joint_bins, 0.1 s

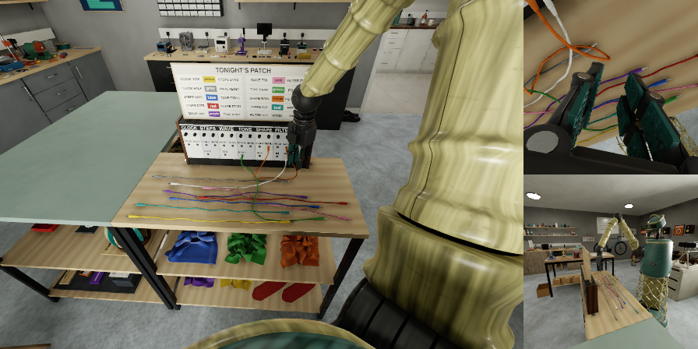R joints 163 26 -24 119 -25 -36 73, 548 -536 147, 1 0 -100, -99 -11 -1, 28. Torso joints 625. Base. Head -37 40. Camera 118 -52 623, 61 -46 -65, -60 -80 0

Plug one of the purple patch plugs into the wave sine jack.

125 123 124 133 136 135 146 64 128 128 128 128 128 128
